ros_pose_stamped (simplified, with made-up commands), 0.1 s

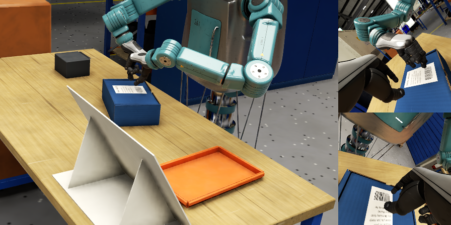R 412 13 123, 9 5 -99, -73 68 -4, 13, tips 15 27 125, 15 67 125, 6 43 74. L 465 83 151, 10 -36 -93, -25 89 -37, 10, tips 15 -29 124, 15 -64 125, 6 -43 74. Base. Camera 1255 1562 765, -50 -77 -40, -86 50 9
right_pose: {position: {x: 0.4121, y: 0.0133, z: 0.1230}, orientation: {x: -0.401, y: 0.914, z: 0.004, w: 0.053}}
right_gripper: {position: 0.0134}
right_thumb: {thumb_x: 0.0152, thumb_y: 0.0267, thumb_z: 0.1247}
right_index: {index_x: 0.0154, index_y: 0.0669, index_z: 0.1252}
right_middle: {middle_x: 0.0063, middle_y: 0.0433, middle_z: 0.0740}
left_pose: {position: {x: 0.4651, y: 0.0833, z: 0.1509}, orientation: {x: -0.132, y: 0.973, z: -0.189, w: 0.027}}
left_gripper: {position: 0.0097}
left_thumb: {thumb_x: 0.0152, thumb_y: -0.0288, thumb_z: 0.1242}
left_index: {index_x: 0.0151, index_y: -0.0637, index_z: 0.1251}
left_middle: {middle_x: 0.0061, middle_y: -0.0433, middle_z: 0.0744}
base: {forward: 0.0000, left: 0.0000, turn_left: 0.000}

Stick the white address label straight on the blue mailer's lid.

right_pose: {position: {x: 0.4140, y: 0.0128, z: 0.1079}, orientation: {x: -0.389, y: 0.920, z: 0.009, w: 0.045}}
right_gripper: {position: 0.0135}
right_thumb: {thumb_x: 0.0152, thumb_y: 0.0268, thumb_z: 0.1247}
right_index: {index_x: 0.0153, index_y: 0.0666, index_z: 0.1251}
right_middle: {middle_x: 0.0062, middle_y: 0.0436, middle_z: 0.0737}
left_pose: {position: {x: 0.4590, y: 0.1066, z: 0.1589}, orientation: {x: -0.131, y: 0.973, z: -0.189, w: 0.025}}
left_gripper: {position: 0.0098}
left_thumb: {thumb_x: 0.0153, thumb_y: -0.0292, thumb_z: 0.1242}
left_index: {index_x: 0.0147, index_y: -0.0643, index_z: 0.1252}
left_middle: {middle_x: 0.0061, middle_y: -0.0432, middle_z: 0.0736}
